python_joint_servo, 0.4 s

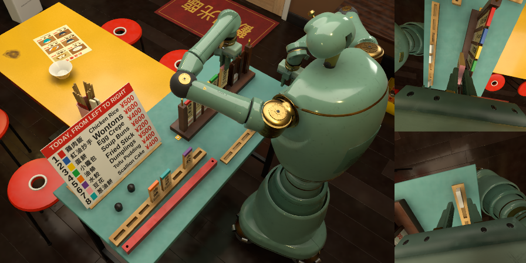R joints 90 45 -102 136 -138 99 -41, 324 -157 876, 0 0 -100, -97 -25 0, 31. L joints 112 39 -79 113 155 -131 47, 420 157 1106, 0 1 -100, 97 24 0, 11. Torso joints 297. Base. Camera -372 894 2119, 47 -36 -80, -60 -80 1
right.servo_j([1.577, 0.784, -1.787, 2.380, -2.403, 1.720, -0.718])
right.gripper.move(0.031)
left.servo_j([1.956, 0.689, -1.385, 1.968, 2.698, -2.284, 0.828])
left.gripper.move(0.011)
torso.move(0.297)
base.move(0.000, 0.000, 0.000)

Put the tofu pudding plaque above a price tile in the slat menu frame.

right.servo_j([1.576, 0.785, -1.786, 2.381, -2.403, 1.719, -0.717])
left.servo_j([1.956, 0.367, -1.386, 1.701, 2.640, -2.267, 0.869])
left.gripper.move(0.000)
